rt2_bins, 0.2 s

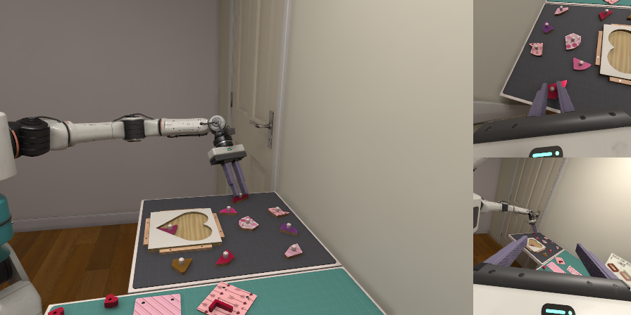R 403 -157 319, 30 95 -7, 92 -27 27, 128. L 521 638 27, 54 -26 -80, -43 -90 0, 24. Base. Camera 974 -218 435, -46 84 -28, 87 49 3

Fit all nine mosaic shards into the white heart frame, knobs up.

0 128 128 128 128 128 128 0 128 128 128 128 128 128 255 128 128 128
